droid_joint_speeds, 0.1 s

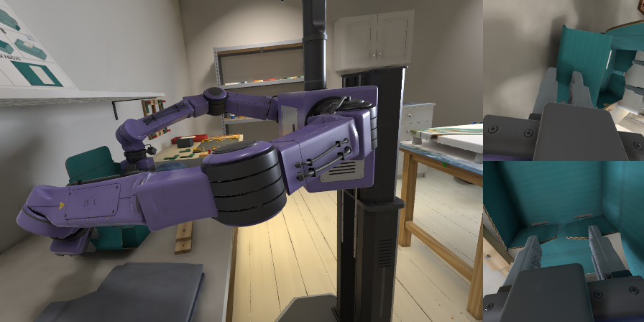R joints 107 11 56 59 -33 -89 -18, 618 -88 71, 1 1 -100, 99 -13 0, 62. L joints 85 46 85 70 -32 -62 23, 653 192 67, 25 -68 -69, -11 -73 68, 19. Torso joints 665. Base. Camera 294 727 363, -3 -97 -25, -99 5 -9

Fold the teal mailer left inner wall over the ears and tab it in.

[0.00, -0.01, 0.00, -0.01, 0.00, 0.00, 0.00, 0.32, 0.13, 0.20, -0.14, 0.42, -0.26, 0.30, 0.14, 0.43, 0.000, 0.000, 0.000, 0.00]
